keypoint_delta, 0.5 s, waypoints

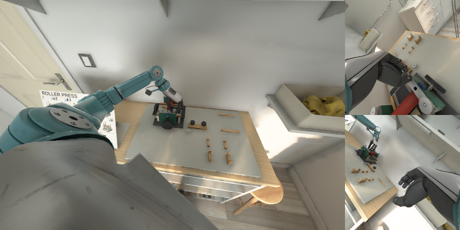R 499 338 45, -11 88 45, -21 -47 86, 40, tips 15 19 125, 24 74 126, 6 74 125. L 10 463 472, 0 100 0, -95 0 31, 12, tips 24 -35 124, 24 -62 125, 5 -61 125. Base. Head 41 47. Camera 1502, 0 73 68, 100 0 0

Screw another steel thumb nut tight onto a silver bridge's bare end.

R500500500502503496500498503t500500500i500500500m500500500 L501500500510500496487500503t486480491i499507498m501509496 E499500
